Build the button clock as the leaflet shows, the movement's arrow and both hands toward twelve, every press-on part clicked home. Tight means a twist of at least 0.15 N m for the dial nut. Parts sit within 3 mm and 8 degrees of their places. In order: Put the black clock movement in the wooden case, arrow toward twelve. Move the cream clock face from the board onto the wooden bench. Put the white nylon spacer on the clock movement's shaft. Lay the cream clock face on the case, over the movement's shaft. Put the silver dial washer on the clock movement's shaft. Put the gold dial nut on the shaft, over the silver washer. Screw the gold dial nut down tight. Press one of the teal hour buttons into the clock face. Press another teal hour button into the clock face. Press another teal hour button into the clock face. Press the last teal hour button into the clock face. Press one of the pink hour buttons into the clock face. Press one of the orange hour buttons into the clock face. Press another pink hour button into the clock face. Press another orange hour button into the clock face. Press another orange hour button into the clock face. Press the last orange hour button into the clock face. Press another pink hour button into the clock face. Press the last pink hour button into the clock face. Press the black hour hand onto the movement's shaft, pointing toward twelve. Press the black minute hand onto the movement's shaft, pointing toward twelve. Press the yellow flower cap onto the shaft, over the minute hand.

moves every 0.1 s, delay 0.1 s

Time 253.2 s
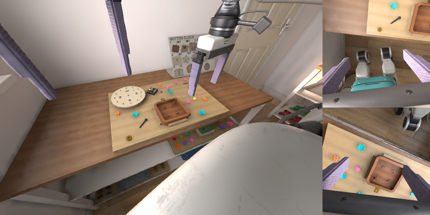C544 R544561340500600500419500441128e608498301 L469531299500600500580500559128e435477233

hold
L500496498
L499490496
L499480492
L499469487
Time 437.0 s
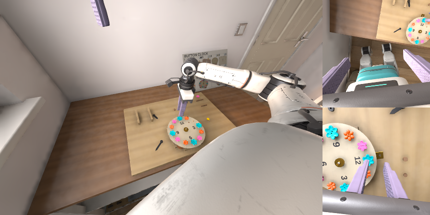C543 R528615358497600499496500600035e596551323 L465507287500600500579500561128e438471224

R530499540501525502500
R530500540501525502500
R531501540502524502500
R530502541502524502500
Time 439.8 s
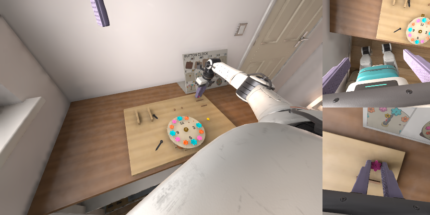C543 R569631413494599514591500542022e582557330 L465507287500600500579500561128e438471224

hold
hold
R499492499500499500492
R498485496
R495479485500498500500
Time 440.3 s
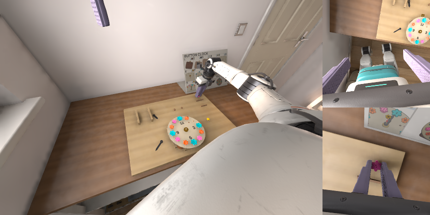C544 R571628412494599514591500542022e583556329 L465507288500600500580500560128e437471225

R489477471500495501500
R486480461500493501500
R484485456499492501500
R483489454498492501500
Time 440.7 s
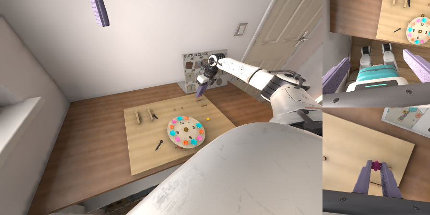C543 R564620400493599515587499550022e597551322 L465507287500600500579500561128e438472224

R483491453498492500500
R482494452499492500500
R482495453499492501500
R482496453499492501500
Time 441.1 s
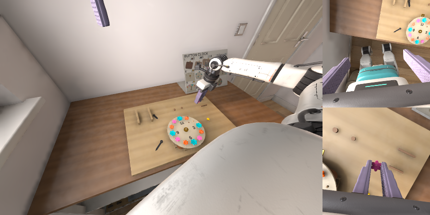C543 R557616379491599514580499560022e609540313 L465507287500600500579500561128e438472224

R483498453499491501500
R483500453499491501500
R483501455499492500500e508489488
R485503461499493500500
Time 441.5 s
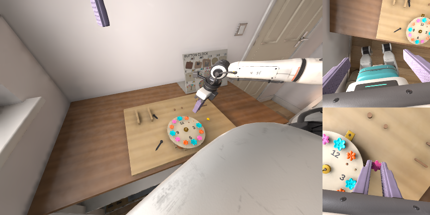C543 R550615358489599512571499570022e614530306 L465507287500600500579500561128e438472224

R488505470499495501500
R493509482499497500500
R497509493
R499505498
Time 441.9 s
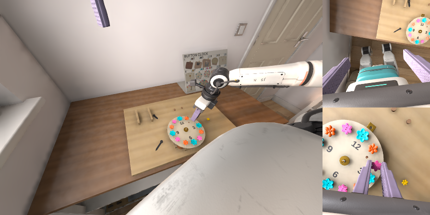C543 R545618347489599511567499575022e615528304 L465507287500600500579500561128e438472224

hold
hold
hold
R500502501
R500504501
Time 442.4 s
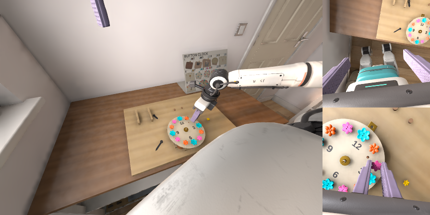C543 R545619346489599511567500575022e615529304 L465507287500600500579500561128e438471224

R500505500
R500505500
R500506500
R500507500
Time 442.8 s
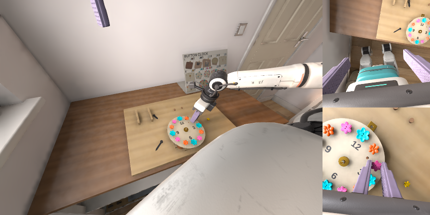C543 R545621347489599511567500575022e615529305 L465507287500600500579500561128e438471224

R500507500
R500506500
R500506500
hold
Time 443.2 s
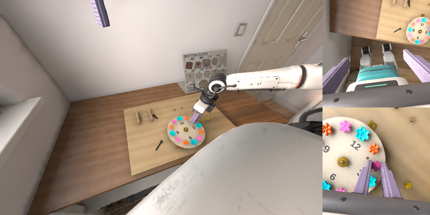C543 R545623347489599511567500575022e614530305 L465507287500600500579500561128e438471224

R500503500
R500500500
R500498500
R500497501
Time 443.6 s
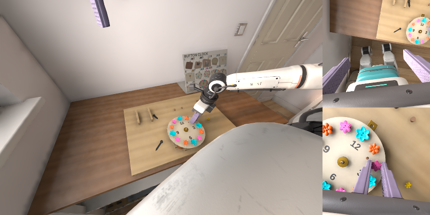C543 R545622347489599510567500575022e614530305 L465507287500600500579500561128e438472224

R500497501
hold
hold
R500500500
R500501499500500501510
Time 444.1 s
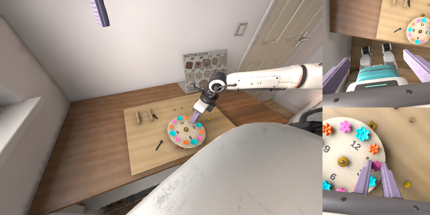C543 R545622347489599510567500575022e614530305 L465507287500600500579500561128e438471224

R500501499500500501509
R500500499500500500500
hold
hold
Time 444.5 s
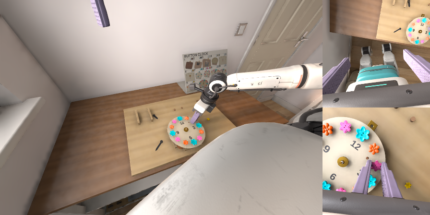C543 R545622346488599510567500575031e614529305 L465507287500600500579500561128e438471224

hold
hold
R500495500
R498489501
R487487504499500499500
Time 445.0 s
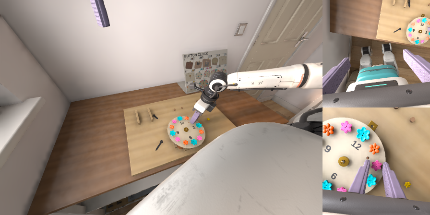C543 R545621346488599511567500575031e615529305 L465507287500600500579500561128e438471224

R474490507498501498491
R464494511498502498500
R458496514498502498500
R455498514498502497500
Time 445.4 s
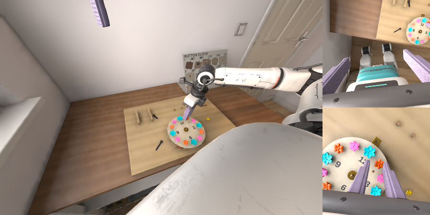C543 R533617350491599508568500573030e609540313 L465507287500600500579500561128e438471224

R454500514498502497500
R455502514498502497500
R455503514498502497500
R455504514498502498500
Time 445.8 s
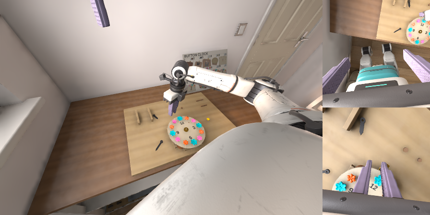C543 R512617356496600504570500571022e588558326 L465507287500600500579500561128e438471224

R456506513498502498500
R459507512499502498500
R463508511499501498500
R476509508
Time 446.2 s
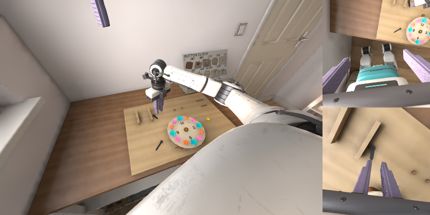C543 R493619362500600500572500569022e564564333 L465507287500600500579500561128e438471224

R488510505
R496506503501501501500
hold
hold
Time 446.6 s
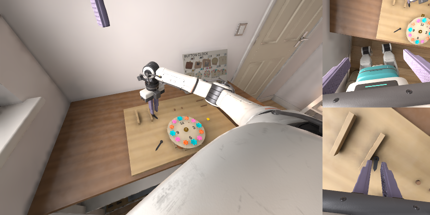C543 R488622364500600500573500568022e556565334 L465507287500600500579500561128e438471224

hold
R500500500500500500478
hold
R500500500
hold
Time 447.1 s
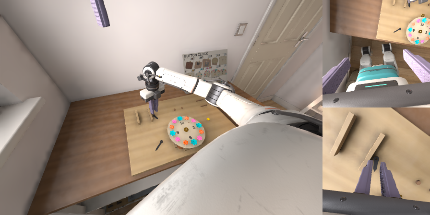C543 R488622364500600500573500568007e556565334 L465507287500600500579500561128e438471224

R500501500
R500504501
R500509502
R499514503
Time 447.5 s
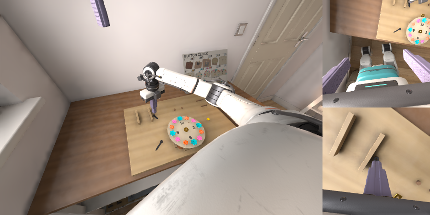C543 R488623364500600500573500568000e556566333 L465507287500600500579500561128e438471224

R498517503
R498514502
R500509500
R500505500
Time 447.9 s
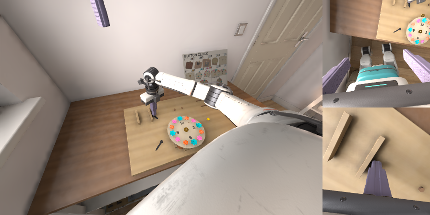C543 R487630365500600500573500568000e555568333 L465507287500600500579500561128e438471224

R500503500
R500502500
hold
R503502501
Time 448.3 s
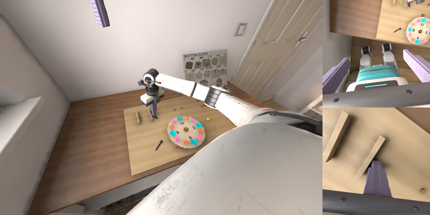C543 R487631365500600500573500568000e555568333 L465507287500600500579500561128e438471224

R507502502
R509502503
R509502503
R509502503
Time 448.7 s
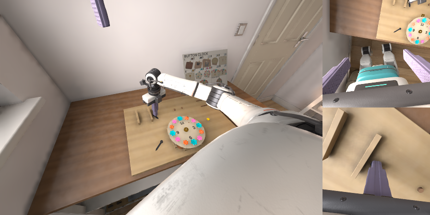C543 R490631366500600500573500568000e557568332 L465507287500600500579500561128e438471224

R509502503
R509502503
R509502503
hold
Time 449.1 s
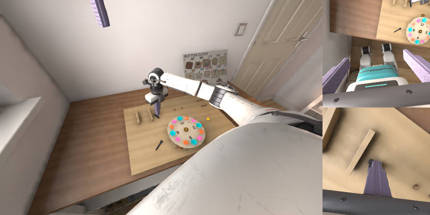C543 R493631367500600500573500568000e560568332 L465507287500600500579500561128e438472224

R502501501
R501496500
R500490500
R495481499
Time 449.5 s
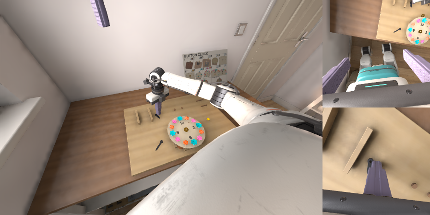C543 R494630367500600500573500568000e561567332 L465507287500600500579500561128e438471224

R491478497500500500527
R491485497
R494494498
hold
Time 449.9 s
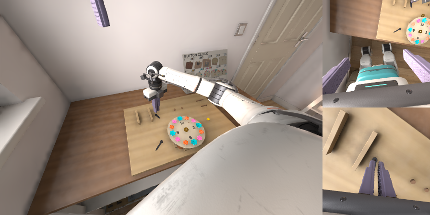C543 R491623366500600500573500568019e559565334 L465507287500600500579500561128e438471224

hold
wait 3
R499506500
R499513500500501500500
R499518500500502500500
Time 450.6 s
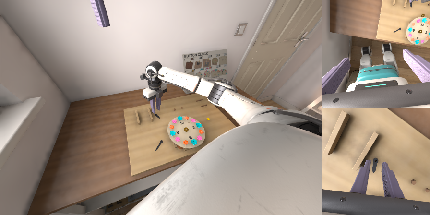C543 R491623366500600500573500568027e558565334 L465507287500600500579500561128e438471224

R499519500500502500500
R500514500
R500508501
R500504500
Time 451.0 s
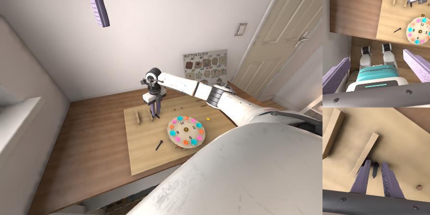C543 R490631366500600500575500567027e557568333 L465507287500600500579500561128e438471224

hold
hold
R500500500500500500473
hold
hold
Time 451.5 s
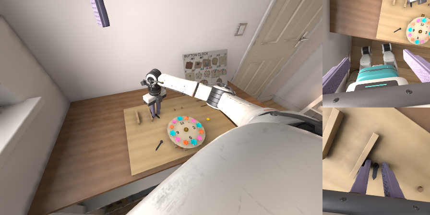C543 R490632366500600500574500567027e557568332 L465507287500600500579500561128e438471224

hold
hold
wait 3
R500492500
R500483500
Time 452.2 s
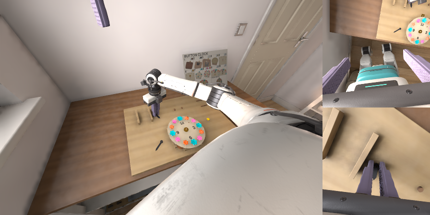C543 R490632366500600500574500567014e557568332 L465507287500600500579500561128e438471224

R502477498500496500500
R505475496500490500500
R513478490500477500500
R519482484500465500500
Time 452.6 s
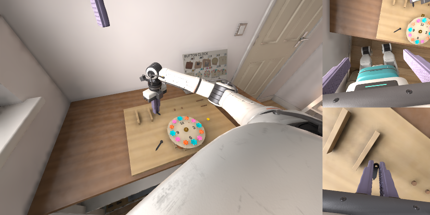C543 R492623365500600500569500572014e559565334 L465507287500600500579500561128e438471224

R522487481499458500500
R523490480499456499500
R524492480499455499500
R524494480499455499500
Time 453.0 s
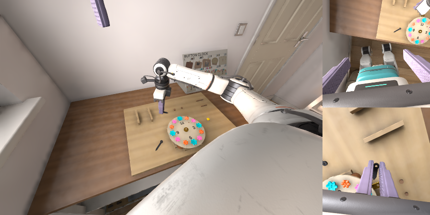C543 R501616357500600501515499599014e571560333 L465507287500600500579500561128e438472224

R524495480499455500500
R524495479499455500500
R524496480499455499500
R523497480499455499500
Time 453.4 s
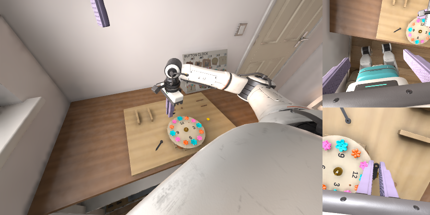C543 R512613348499600501448499585014e584556329 L465507287500600500579500561128e438472224

R524498480499455500500
R524498481499455500500
R524499480499455499500
R523500481500456499500
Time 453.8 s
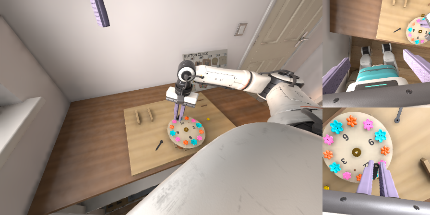C543 R522612340499600500405499532014e596550323 L465507287500600500579500561128e438472224

R520502483500461500500
R516504487499469500500
R510506492499482500500
R504508497500493500500
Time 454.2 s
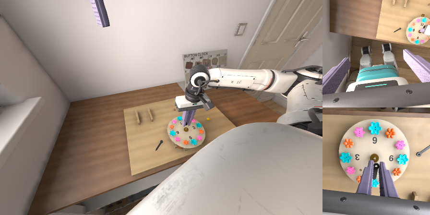C543 R531613332500600500404500473014e605543317 L465507287500600500579500561128e438472224

hold
R500501500
R500500500500500500500
hold
hold
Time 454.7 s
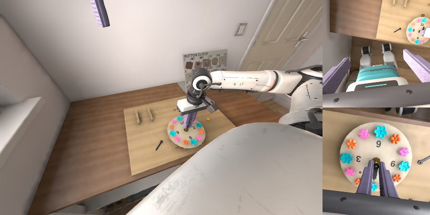C543 R533615331500600500406500467014e606543316 L465507287500600500579500561128e438471224

R500502500
R500504500
R500505500
R500506500
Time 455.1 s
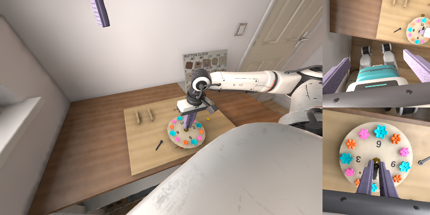C543 R533616332500600500406500467014e606543316 L465507287500600500579500561128e438471224

R500508500
R500510500
R500507500
hold
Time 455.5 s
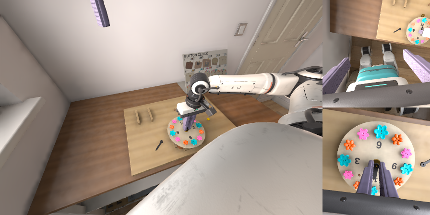C543 R533620331500600500406500467014e606544316 L465507287500600500579500561128e438471224

hold
R500502500
R500505500
R500506500
R500506500
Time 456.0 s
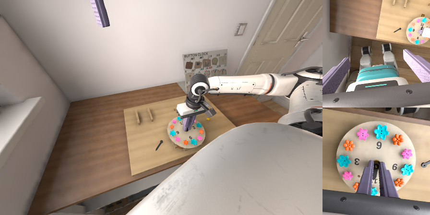C543 R533621331500600500406500467014e606544316 L465507287500600500579500561128e438471224

R500507500
hold
hold
R500505500
R500503500
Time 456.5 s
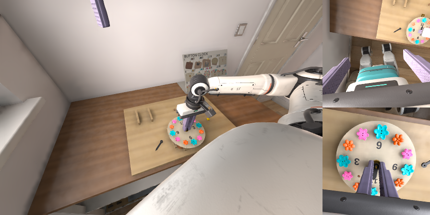C543 R533621332500600501406500467014e606544316 L465507287500600500579500561128e438472225

R500500500
R500498500
R500497500
hold
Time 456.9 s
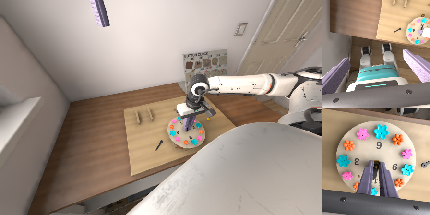C544 R533620331500600500405500469014e606544315 L465507288500600500580500560128e437471225

hold
hold
R500499500
R500501499500500500510
R500501499500500500509
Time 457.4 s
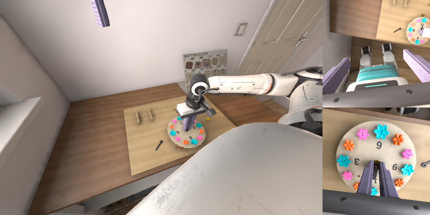C544 R533620331500600500405500469014e606544315 L465507288500600500580500560128e437471225

hold
hold
hold
hold
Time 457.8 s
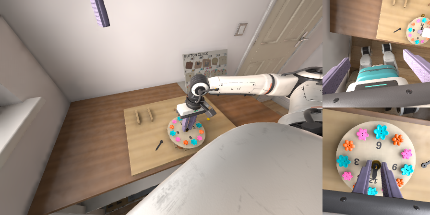C543 R533621331500600500406500467023e606544316 L465507287500600500579500561128e438471224

R500499500
R500493500
R499486499500501500500
R493484497500506500500
R484486494500512500500
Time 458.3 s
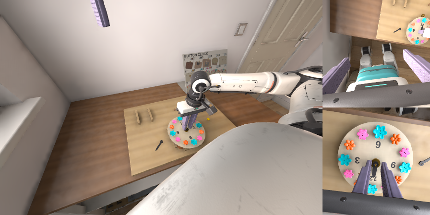C543 R532616331500600500405500469023e606543316 L465507287500600500579500561128e438471224

R471491490500522500500
R460496486499531500504
R455502484500536499500e453529527
R454508483500537500500
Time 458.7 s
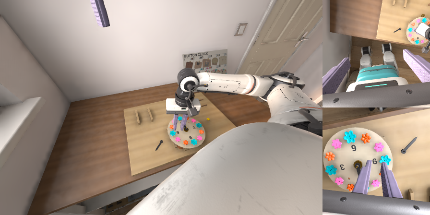C543 R518613326500600500400500507023e595552323 L465507287500600500579500561128e438471224

R458513485500533500500
R467517488500527500500
R480517492500516501500
R491514496500507501500
